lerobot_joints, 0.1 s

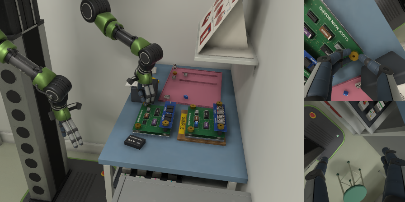R joints 1 -37 91 19 -71 31, 147 -205 783, 26 -13 -96, 70 -65 28, 126, tips 0 -75 146, 12 74 147, -12 74 147. L joints -31 9 66 -8 -105 -15, 411 27 848, 10 -12 -99, -68 72 -16, 17, tips 0 18 145, 12 -16 146, -12 -16 146. Torso joints 827. Base. Camera 600 -1062 1503, -13 85 -51, 99 15 2
{"right_j1.pos": 0.8, "right_j2.pos": -37.2, "right_j3.pos": 91.3, "right_j4.pos": 19.5, "right_j5.pos": -71.1, "right_j6.pos": 30.7, "right_grip.pos": 100, "right_thumb_x.pos": 0.0, "right_thumb_y.pos": -74.9, "right_thumb_z.pos": 145.6, "right_index_x.pos": 11.5, "right_index_y.pos": 73.7, "right_index_z.pos": 146.7, "right_middle_x.pos": -11.5, "right_middle_y.pos": 73.7, "right_middle_z.pos": 146.7, "left_j1.pos": -31.4, "left_j2.pos": 9.0, "left_j3.pos": 66.1, "left_j4.pos": -7.5, "left_j5.pos": -105.0, "left_j6.pos": -15.2, "left_grip.pos": 14, "left_thumb_x.pos": 0.0, "left_thumb_y.pos": 18.4, "left_thumb_z.pos": 144.8, "left_index_x.pos": 11.5, "left_index_y.pos": -15.9, "left_index_z.pos": 146.4, "left_middle_x.pos": -11.5, "left_middle_y.pos": -16.4, "left_middle_z.pos": 145.9, "t1.pos": 827.2, "forward.pos": 0.0, "left.pos": 0.0, "turn_left.pos": 0.0}

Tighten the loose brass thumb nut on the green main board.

{"right_j1.pos": 0.8, "right_j2.pos": -37.2, "right_j3.pos": 91.3, "right_j4.pos": 19.5, "right_j5.pos": -71.0, "right_j6.pos": 30.7, "right_grip.pos": 100, "right_thumb_x.pos": 0.0, "right_thumb_y.pos": -74.8, "right_thumb_z.pos": 145.6, "right_index_x.pos": 11.5, "right_index_y.pos": 73.6, "right_index_z.pos": 146.7, "right_middle_x.pos": -11.5, "right_middle_y.pos": 73.6, "right_middle_z.pos": 146.7, "left_j1.pos": -30.7, "left_j2.pos": 9.1, "left_j3.pos": 66.0, "left_j4.pos": -0.9, "left_j5.pos": -106.0, "left_j6.pos": -1.5, "left_grip.pos": 16, "left_thumb_x.pos": 0.0, "left_thumb_y.pos": 19.8, "left_thumb_z.pos": 144.6, "left_index_x.pos": 11.5, "left_index_y.pos": -17.6, "left_index_z.pos": 146.2, "left_middle_x.pos": -11.5, "left_middle_y.pos": -18.0, "left_middle_z.pos": 145.8, "t1.pos": 827.1, "forward.pos": 0.0, "left.pos": -0.1, "turn_left.pos": 0.0}
